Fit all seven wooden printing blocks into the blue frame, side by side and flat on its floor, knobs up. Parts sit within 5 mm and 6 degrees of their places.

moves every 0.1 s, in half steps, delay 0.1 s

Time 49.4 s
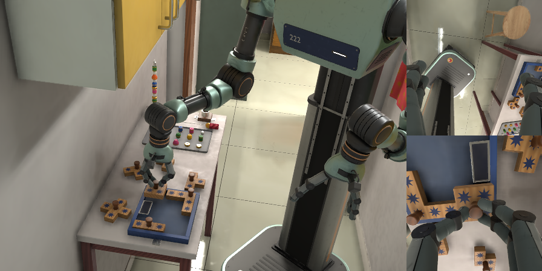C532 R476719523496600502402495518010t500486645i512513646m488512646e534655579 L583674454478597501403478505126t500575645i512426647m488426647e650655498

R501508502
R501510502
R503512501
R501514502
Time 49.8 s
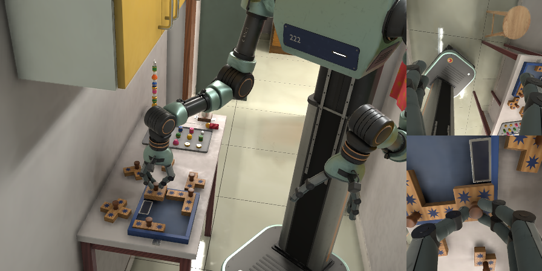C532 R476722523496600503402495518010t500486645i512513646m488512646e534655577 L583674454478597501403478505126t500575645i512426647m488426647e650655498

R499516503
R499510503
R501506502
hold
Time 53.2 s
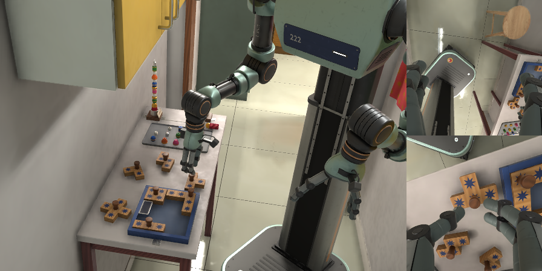C532 R503720546500600500463499407026t500478645i512521646m488521647e556653605 L583674454478597501403478505126t500575645i512426647m488426647e650655498

R500500500500500500500
hold
R503500501
R503514501
R501528502t500502500i500498500m500497499
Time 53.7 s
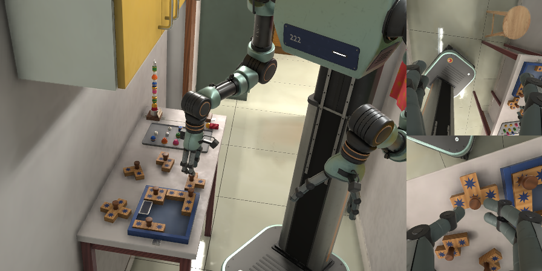C532 R504720546500600500463500407026t500478645i512521646m488521647e557653605 L583674454478597501403478505126t500575645i512426647m488426647e650655498

R501528502t500504499m500496499
R501520502500500500500t500503500i500498500m500497500
R501512502t500504500i500496500m500496500
R500504500i500496500m500496500
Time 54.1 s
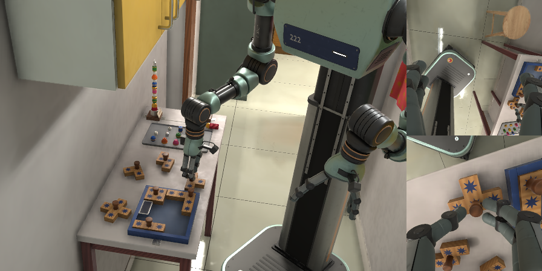C532 R504726546500600500463500407021t500481645i512519646m488518646e557653604 L583674454478597501403478505126t500575645i512426647m488426647e650655498

Rt500504500i500496500m500495500
Rt500504500i500496500m500496500
Rt500504500i500496500m500501500
Rt500499500i500496500m500501500
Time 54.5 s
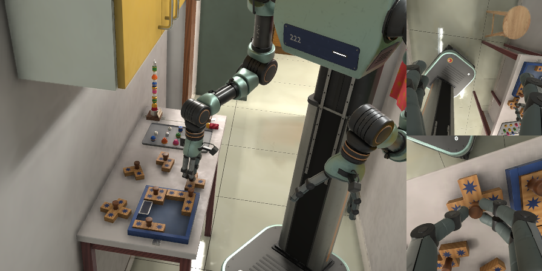C532 R504727546500600500463500407013t500485646i512514647m488515647e556653603 L583674454478597501403478505126t500575645i512426647m488426647e650655498

Rt500503499i500498499m500497499
Rt500509496i500494497m500492497
Rm500492497
Rt500510496i500493498m500492498
Rt500510496i500493498
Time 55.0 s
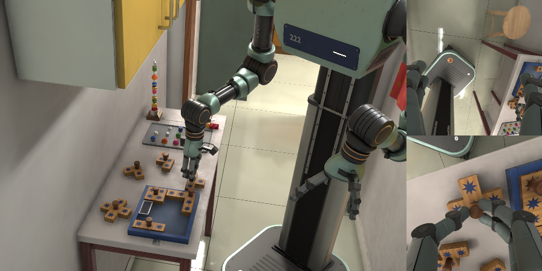C532 R504727546500600500463500407010t500486645i512513646m488513646e557653603 L583674454478597501403478505126t500575645i512426647m488426647e650655498

Ri500493497m500493498
Rt500511496i500492497m500492497
hold
Rt500511495
hold
Rt500512495
Ri500491497m500491497
hold
R500496500i500491496m500491496
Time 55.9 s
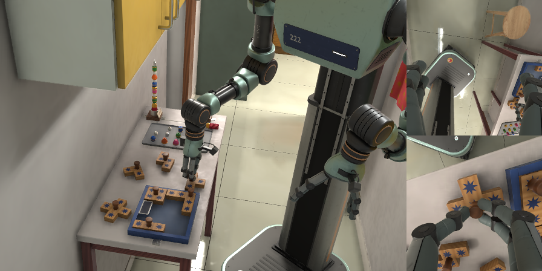C532 R504727546500600500463500407010t500486645i512513646m488513646e557653603 L583674454478597501403478505126t500575645i512426647m488426647e650655498

R501482502t500513494
R500462500500498500500i500490496m500490496
R499448498500492500500
R499442494500486500500t500514494
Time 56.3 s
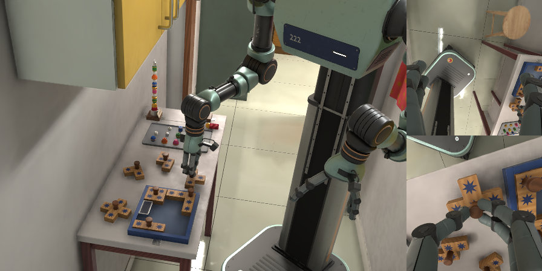C532 R503721546500600500464500407009t500486645i512513646m488513646e556653604 L583674454478597501403478505126t500575645i512426647m488426647e650655498

R492446484500474500500i500489496m500489496
R485454472502462499500
R475466457502454499500
R467476443499448498500
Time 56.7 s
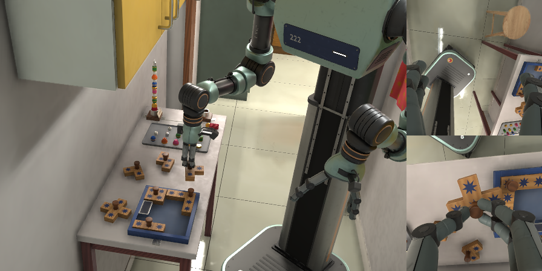C532 R500710539500600500491500400009t500487645i512513646m488513646e553655598 L583674454478597500403478505126t500575645i512426647m488426647e650655498

R458484429499440498500
R453492421500432500500
R451496417500428500500
R452496415500426500500
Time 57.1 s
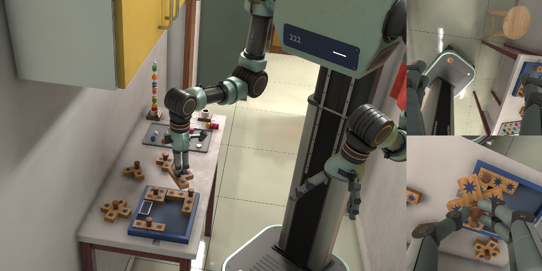C532 R490708523501600501540500408009t500487645i512513646m488513646e544656579 L583674454478597501403478505126t500575645i512426647m488426647e650655498

R450496413497426499500
R452500415497426499500
R456506422498430501500
R460512433498440501500
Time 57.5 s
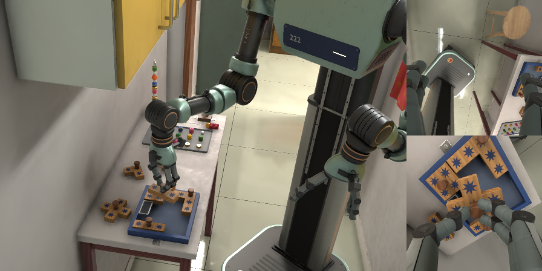C532 R481709506502600501578499437009t500487645i512513646m488513646e536654565 L583674454478597501403478505126t500575645i512426647m488426647e650655498

R473522453497456499500
R484532475498474501500
R493534488498486501500
R499528498
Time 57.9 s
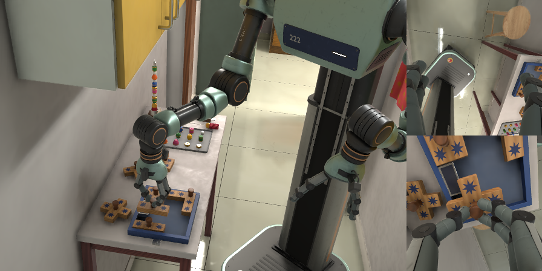C532 R475715496502600500593498463009t500487645i512513646m488513646e528649554 L583674454478597501403478505126t500575645i512426647m488426647e650655498

R502518503
hold
hold
hold
R499502503497500499500
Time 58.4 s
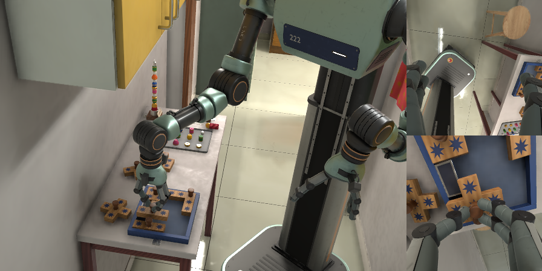C532 R475718496502600500593498463009t500487645i512513646m488513646e528649554 L583674454478597501403478505126t500575645i512426647m488426647e650655498

R499508503
R499510503
R501508502
R501508502
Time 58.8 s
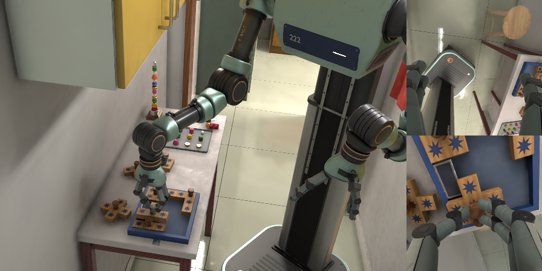C532 R475720496502600499593497463009t500487645i512513646m488513646e527649555 L583674454478597501403478505126t500575645i512426647m488426647e650655498

R501512502
R498514501
R497514499
R497510499
